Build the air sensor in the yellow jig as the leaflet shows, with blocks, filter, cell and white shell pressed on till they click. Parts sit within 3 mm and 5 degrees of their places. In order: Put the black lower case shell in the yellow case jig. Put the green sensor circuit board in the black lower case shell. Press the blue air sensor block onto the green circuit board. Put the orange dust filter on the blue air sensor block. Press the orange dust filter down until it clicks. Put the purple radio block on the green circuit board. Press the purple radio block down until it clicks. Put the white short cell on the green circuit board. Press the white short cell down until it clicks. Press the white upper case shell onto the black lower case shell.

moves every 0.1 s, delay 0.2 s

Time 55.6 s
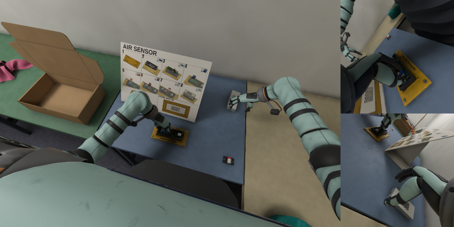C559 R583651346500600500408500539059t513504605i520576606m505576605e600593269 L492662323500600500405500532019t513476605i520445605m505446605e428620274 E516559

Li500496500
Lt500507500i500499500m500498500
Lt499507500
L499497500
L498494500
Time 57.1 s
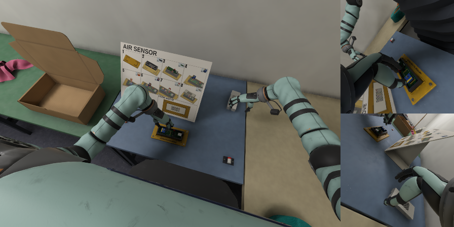C559 R583651346500600500408500539059t513504605i520576606m505576605e600593269 L492652323500600500405500532027t513481604i520441605m505441605e426618277 E516559

L491498502500493500500t500498500m500501500
L482497505500485500500t501489497i500504499m500505498
L474496507500478500500t500497499i500501500m500501499e489502478
L469496509500473500500t501490497i500505499m500505498e490503473
L466496510501471500500t499505502i500499501m500499502e490502472
L466496510501470501500t500499500i500501500m500501500e492502473
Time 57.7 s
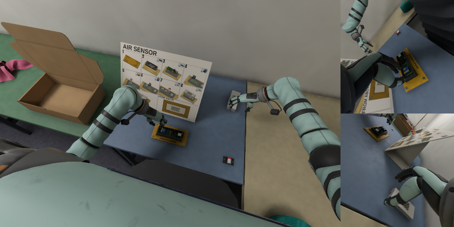C559 R583651346500600500408500539059t513504605i520576606m505576605e600593269 L483651325501600500400501506019t513475603i520443605m505443604e422619271 E516559

L466496510500470501500t499506502i500498501m500497501e496501475
L467496510500470500500e499501476
L467495510500470500500e502502478
L467496510500470500500t500502500e505502481
L467496510501470501500e508503483
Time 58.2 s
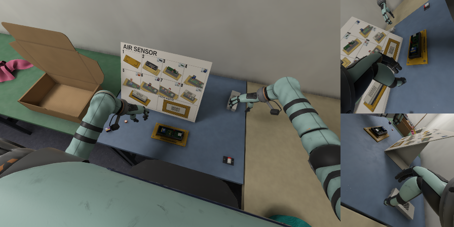C559 R583651346500600500408500539059t513504605i520576606m505576605e600593269 L465650332500600500413500451023t513478605i520442605m505442605e418620257 E516559

L469497509500470501500e512503485
L473499508500471500500e514504488
L477502506500474501500e504500492
L483507505500484501500e495498496
L489510504
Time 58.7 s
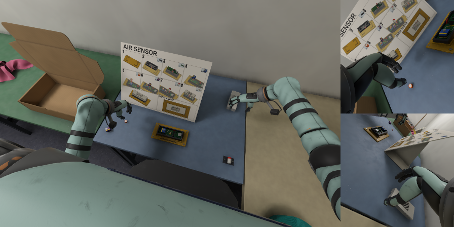C559 R583651346500600500408500539059t513504605i520576606m505576605e600593269 L448649337501600500453500412024t512479604i520442606m505442605e423621248 E516559

L494510501
L498507499
hold
hold
hold
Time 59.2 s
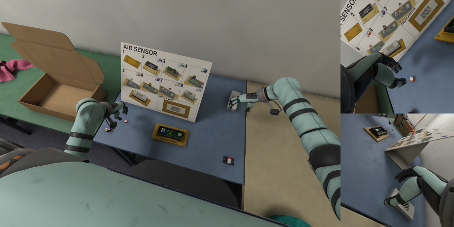C559 R583652346500600500408500539059t513504605i520576606m505576605e600593269 L443654338500600500461500408024t512479604i520442606m505442605e421620247 E516559

hold
hold
L500508500
L500517500
L500522499501499500500
L500525499
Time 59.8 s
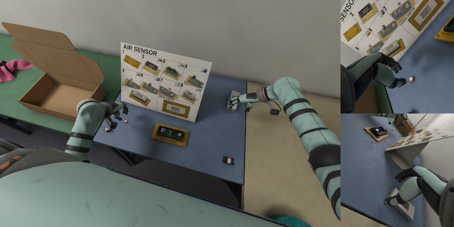C559 R583652346500600500408500539059t513504605i520576606m505576605e600593269 L444656339500600500461500408024t512479604i520442606m505442605e421620247 E516559

L500519499
L500511499
L499505499
L499502499
hold
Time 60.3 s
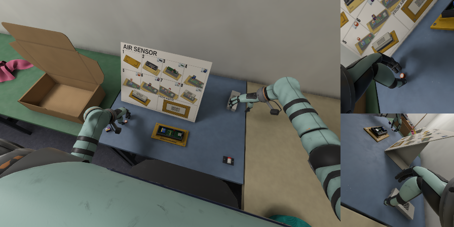C559 R583652346500600500408500539059t513504605i520576606m505576605e600593269 L444667339500600500461500408024t512479604i520442606m505442605e423621246 E516559

L500500499
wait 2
Lt500495500i500505500m500504500
hold
Li500506500m500505500
Lt500495500i500506499m500505500
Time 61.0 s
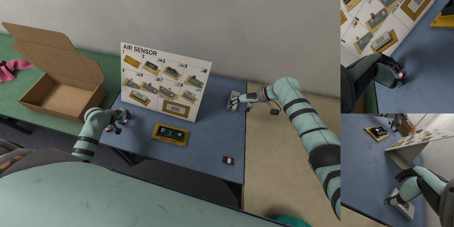C559 R583652346500600500408500539059t513504605i520576606m505576605e600593269 L443668339500600501461500408023t512479604i520443606m505443605e423621246 E516559

Li500507499m500504500
Lt500496500i500506500m500505500
Lt500495500i500504500m500505500
Lt501500500i500499500m500505500
Lm500503500
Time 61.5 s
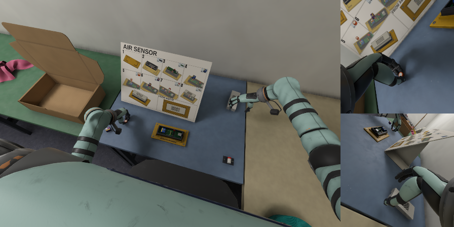C559 R583652346500600500408500539059t513504605i520576606m505576605e600593269 L443668339500600500461500408010t512473605i520451605m505450605e423621246 E516559

Lt501493498i499504499m500501499
Lt501488497i499507499m500503498
Lt501484495i499508498m500504497
hold
L500500499t502487496
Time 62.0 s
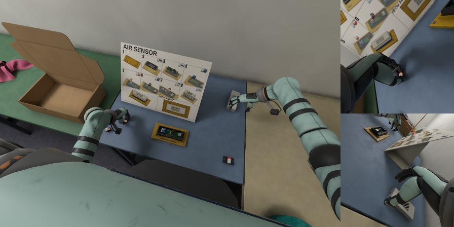C559 R583652346500600500408500539059t513504605i520576606m505576605e600593269 L443668339500600500461500408007t513472605i520452606m505453605e423621246 E516559

Lm499505498
hold
hold
L500492499
L501483499
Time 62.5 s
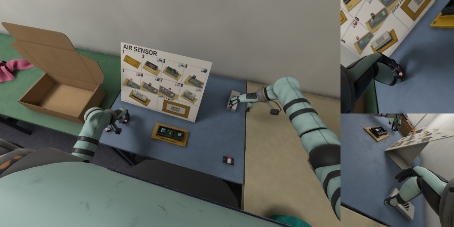C559 R583652346500600500408500539059t513504605i520576606m505576605e600593269 L443668339500600501461500408005t511471604i520453606m505453605e423621246 E516559

L508472497500501500500
L517466494
L532475489500503500500i498508497m500504498e504502499
L546488484500504499500e502501499
L552495482500505499500e504501500
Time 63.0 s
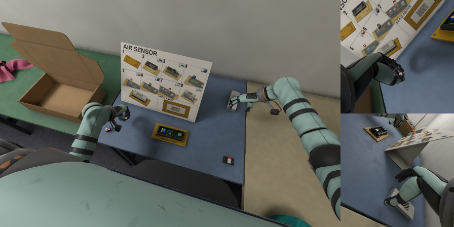C559 R583652346500600500408500539059t513504605i520576606m505576605e600593269 L447657337500600500461500408005t512471604i521452606m505454605e423621245 E516559

L552497483500505500500e505501504
L552498483500504500500e505502508
L550499483500504499500e508503509
L545499484499505499500e507503512
L538500487499504499500e508502511
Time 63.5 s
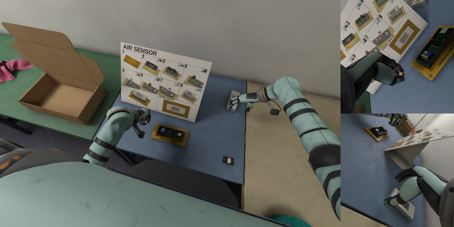C559 R583652346500600500408500539059t513504605i520576606m505576605e600593269 L475654329499600501453500411005t512471604i521453606m505454605e426622247 E516559

L525502491500503499500e506501507
L514504494t504488496e501501505
L505505497e498500504
L500503499
L499501500
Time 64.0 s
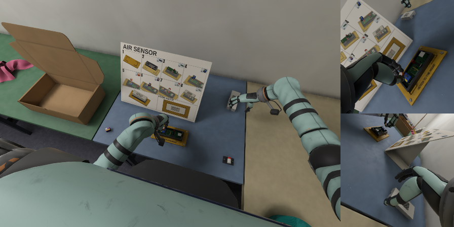C559 R583652346500600500408500539059t513504605i520576606m505576605e600593269 L492655323500600500448500414005t512471604i521453606m505454605e429623251 E516559

Li497509496m500503499
hold
hold
hold
hold
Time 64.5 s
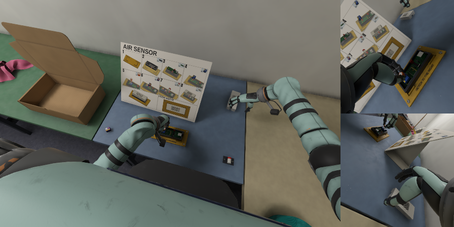C559 R583652346500600500408500539059t513504605i520576606m505576605e600593269 L493657323500600500448500414005t513471604i520452606m505454605e429623251 E516559

hold
L499500499
L498502499500499500500
L498503499
L499503499
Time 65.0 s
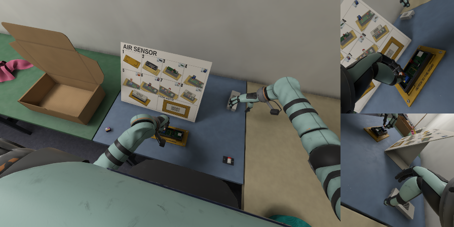C559 R583652346500600500408500539059t513504605i520576606m505576605e600593269 L493657323500600500448500414006t513471605i519452606m505454605e429623251 E516559

L500503499t501488496
L500503499
L499502499
L499501499
L499501499
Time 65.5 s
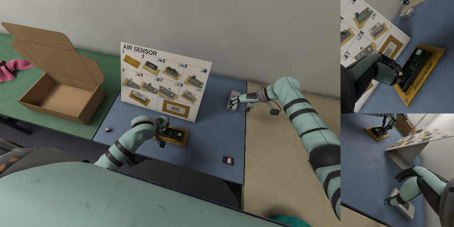C559 R583652346500600500408500539059t513504605i520576606m505576605e600593269 L493659323500600500449500414005t512471604i519452606m505454605e428623251 E516559

hold
L499501499
L500499500
hold
L499499499
